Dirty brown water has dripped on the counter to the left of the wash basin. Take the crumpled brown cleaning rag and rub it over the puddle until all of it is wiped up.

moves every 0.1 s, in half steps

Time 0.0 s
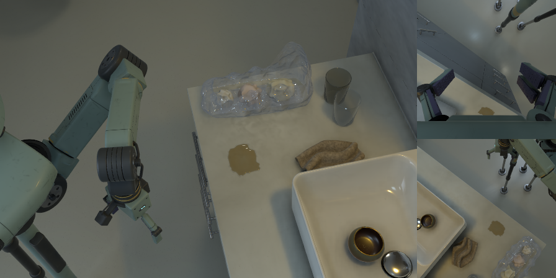C556 R445786385500600495425504566120e435753474

hold
R514500507499496498500
R534502519495488497500
R554504530490480495500
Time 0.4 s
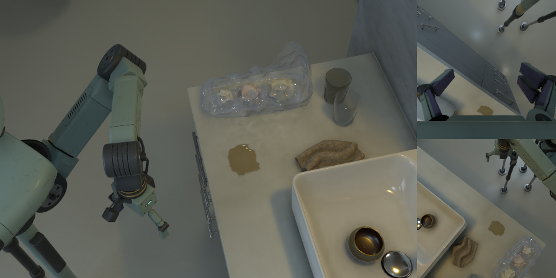C556 R450787388502600492422506562120e434755476

R569506539486472493500
R574506542485468492500
R570506540484466490494
R566506538484466490500
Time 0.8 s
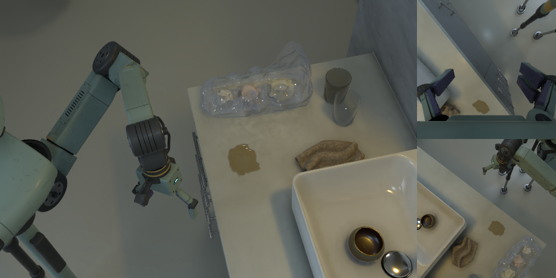C556 R465788397511598482410517540118e428761484

R562506537484468490491
R559506536485468492500
R558506535485466492496
R557506533485466489500
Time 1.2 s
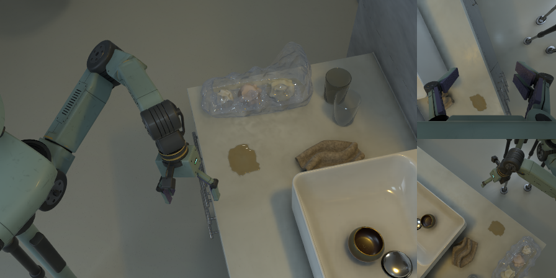C556 R478789405522594475405526514106e422766491

R554506533485468489495
R553506531484468490500
R553506531485466492496
R551508533485466492500
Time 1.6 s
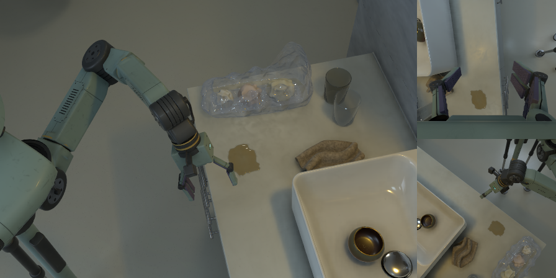C556 R489791412535590472406532488100e418770495

R551506533484466490496
R551506533484466490500
R550508531485468492496
R549508530485468492500
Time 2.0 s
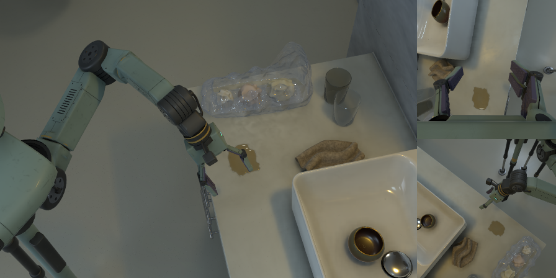C556 R500793419547584472415535461092e414773498

R548508533484468490496
R548508533485466489500e494520508
R550508531484466490496e497518505
R550510528485468492500e498512504
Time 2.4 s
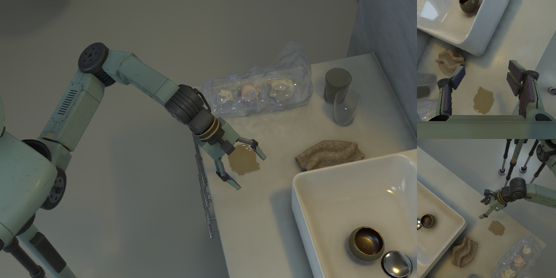C556 R511794426559577476430534438085e413777499

R550510531485468492496e500510503
R549510530484466490500e503508500
R551510530484466490496e506512500
R553512531485466492500e512514498
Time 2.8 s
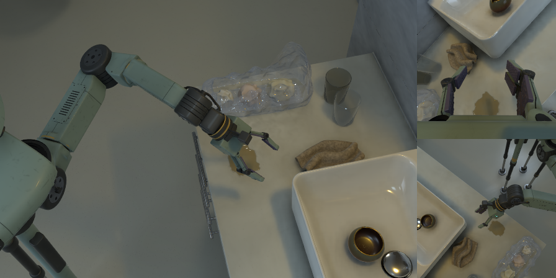C556 R522797432569570483450530419078e414779499

R551512530485468492496
R551512530487468490500
R554514530485466489500
R559516529484466490500
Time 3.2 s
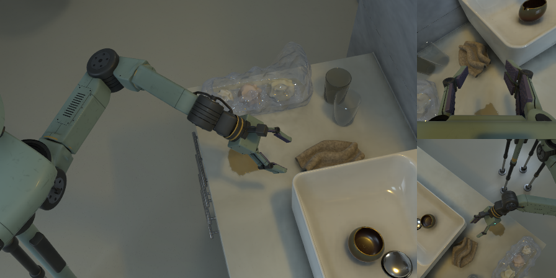C556 R534800439576564494474522406074e418782498

R560520531485466492500
R560520528485468492500
R564522530484466490500
R567526530485466492500
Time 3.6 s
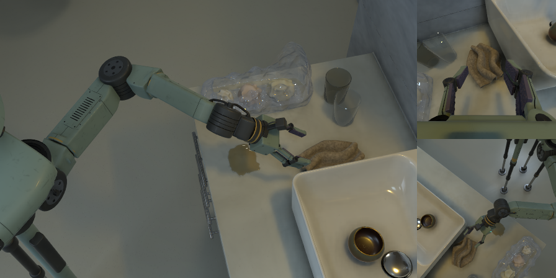C556 R547804446580559505498512401074e425786495

R572532526485466492500
R572532520487468490500
R566534513488474492500
R553530507492482494500
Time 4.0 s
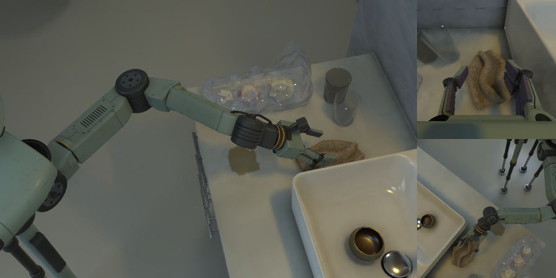C556 R562811450581556517520501402074e435792487

R539524503497488497500
R521512500499494498500
R509504498
hold
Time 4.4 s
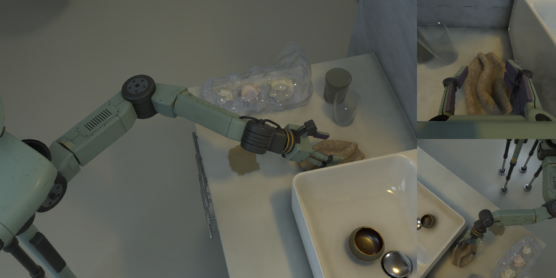C556 R566814450581556519523500403074e439794484

hold
R502502499
R504510502
R507522502
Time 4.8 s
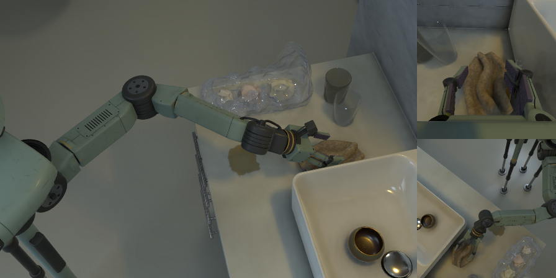C556 R566815450581555519523500403074e440794484

R510532502
R510538502
R507538502
R504532502500500500460
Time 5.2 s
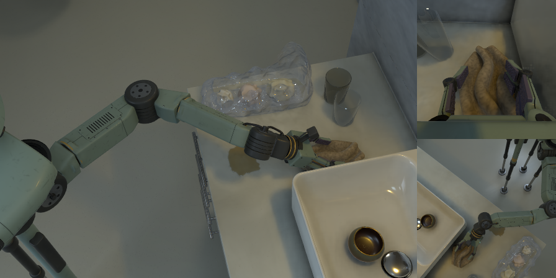C556 R568823451581556519523500403074e440798483

R501520502500500500460
R500510500500500500460
R500506500500500500490
R500504500500500500490
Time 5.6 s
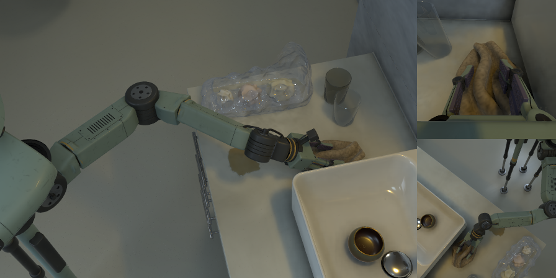C556 R568825451581555519523500403053e440800483

R500502500500500500460
R500502500500500500460
R500502500500500500460
R500502500500500500490
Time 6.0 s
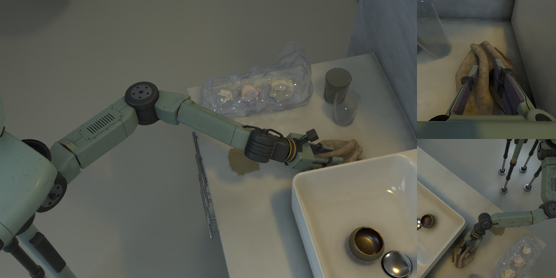C556 R568825451581555519523500403025e440800483

R500502500501500502490
R500502500501500502490
R500502500500500500490
R500502503500500500492
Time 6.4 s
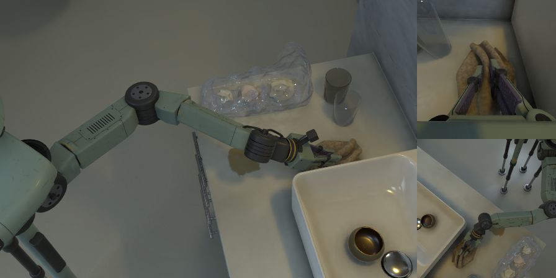C556 R568825451581555519523500403013e440800483

R501502502500500500494
R500502500500500500494
hold
hold
